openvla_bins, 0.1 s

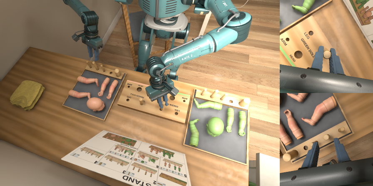R -264 -208 830, -14 69 71, -81 -49 31, 36. L 107 51 665, 25 70 67, -89 44 -13, 15. Base. Camera 755, -8 -44 -90

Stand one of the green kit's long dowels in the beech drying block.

128 128 128 128 128 128 83 128 129 133 128 128 128 0 128 128 128
